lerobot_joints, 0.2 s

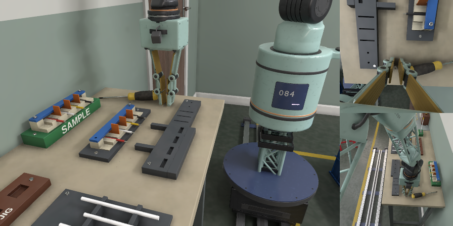R joints 43 35 123 0 22 143, 489 -426 23, 0 0 -100, -11 -99 0, 14. Torso joints 66. Base. Camera 1171 -202 336, -85 -27 -46, -29 96 -2
{"j1.pos": 42.9, "j2.pos": 35.0, "j3.pos": 123.1, "j4.pos": 0.1, "j5.pos": 22.0, "j6.pos": 143.4, "grip.pos": 8, "t1.pos": 66.2, "forward.pos": 0.0, "left.pos": 0.0, "turn_left.pos": 0.0}

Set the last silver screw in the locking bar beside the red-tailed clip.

{"j1.pos": 42.9, "j2.pos": 35.2, "j3.pos": 123.0, "j4.pos": 0.3, "j5.pos": 21.9, "j6.pos": 143.3, "grip.pos": 4, "t1.pos": 66.2, "forward.pos": 0.1, "left.pos": 0.0, "turn_left.pos": 0.0}
